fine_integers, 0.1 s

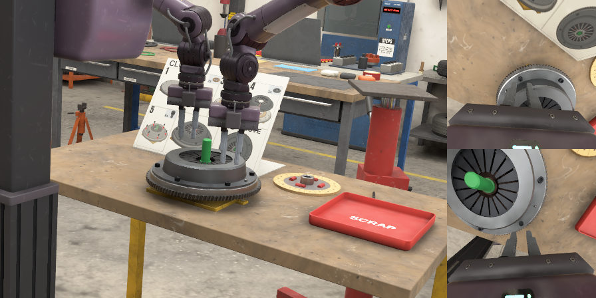R 347 -202 922, 0 0 -100, 48 -88 0, 20. L 472 4 921, 0 0 -100, 48 -88 0, 20. Base. Camera -870 -909 1296, 83 50 -24, 53 -84 9
34680,-20234,92215,-30417,-7730,18,2009,47246,400,92143,-30450,-7701,8,2041,0,0,0

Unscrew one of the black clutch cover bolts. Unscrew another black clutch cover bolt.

34912,-20024,89229,-30846,-5862,-99,2009,47392,504,89159,-30852,-5824,24,2041,4,2,2
